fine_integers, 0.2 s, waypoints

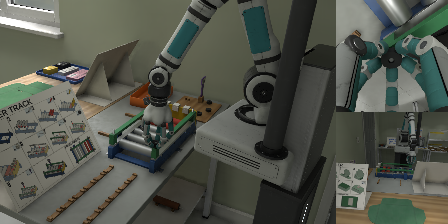R 355 144 121, 0 0 -100, -99 -15 0, 26, tips 0 -21 147, 21 -7 147, 12 17 147, -12 17 147, -21 -7 147. Base. Camera -289 1046 756, 51 -75 -42, -81 -58 7
35521,14394,12131,23808,-20477,9,2636,0,-2117,14665,2057,-680,14657,1231,1708,14688,-1227,1743,14706,-2117,-665,14702,0,0,0

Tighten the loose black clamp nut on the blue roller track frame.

35565,14386,12064,19563,-24549,12,991,0,-1617,14365,1357,-480,14257,831,1108,14288,-827,1043,14306,-1317,-465,14302,5,-2,-1
